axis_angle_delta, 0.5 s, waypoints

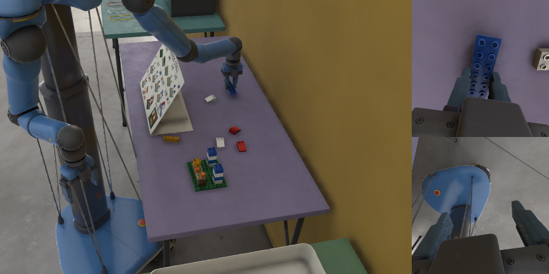R 229 -231 928, 0 0 -100, 0 -100 0, 94. L 137 747 807, 1 0 -100, -61 -80 0, 31. Base. Camera 1092 -748 1969, -45 62 -65, 79 62 4

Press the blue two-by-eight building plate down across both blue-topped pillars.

right position: 0.0 0.0 0.0
left position: 14.8 -1.9 1.9; rotation: -1.00 -0.04 -0.03 0.1; gripper: 0.0
base: 0.0 0.0 0.0
